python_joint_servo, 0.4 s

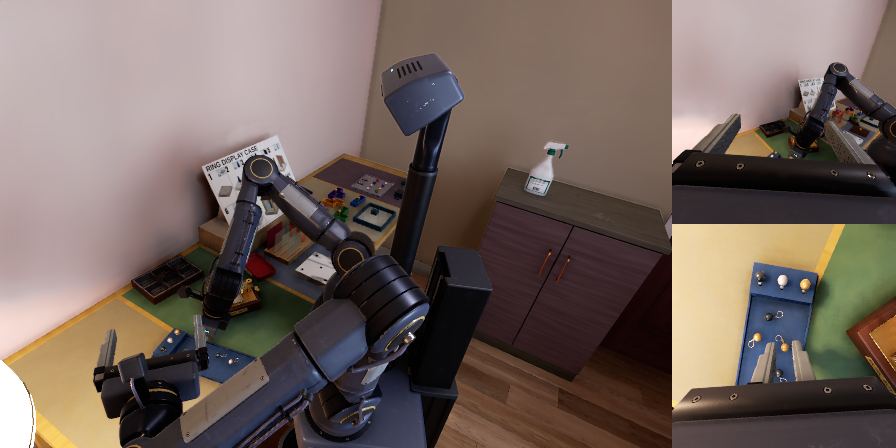R joints 8 58 42 115 -96 57 95, 443 -38 908, 33 1 -95, 4 -100 1, 20. L joints 26 -2 -15 107 64 98 61, 370 268 1294, 41 -91 -7, -91 -41 0, 110. Torso joints 585. Base. Camera 112 656 1779, 1 -84 -54, -99 -7 10
right.servo_j([0.140, 1.014, 0.725, 2.013, -1.674, 0.989, 1.657])
right.gripper.move(0.020)
left.servo_j([0.458, -0.034, -0.260, 1.871, 1.116, 1.702, 1.067])
left.gripper.move(0.110)
torso.move(0.585)
base.move(0.000, 0.000, 0.000)

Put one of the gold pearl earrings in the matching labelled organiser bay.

right.servo_j([0.141, 1.033, 0.710, 2.010, -1.699, 0.980, 1.671])
